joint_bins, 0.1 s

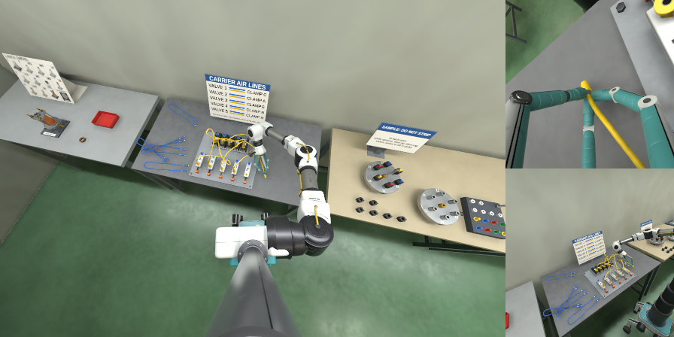R joints 68 15 -96 51 -85 108 -159, 425 -100 40, -65 -20 -73, 70 22 -68, 1, tips 0 -10 198, 4 5 199, -5 1 199. Torso joints 499. Base. Head -2 69. Camera 34 -8 1138, 36 -1 -93, -4 -100 0

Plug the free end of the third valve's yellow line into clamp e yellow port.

129 128 126 128 130 127 128 15 128 124 130 133 131 132 123 131 132 128 128 128 128 128 128
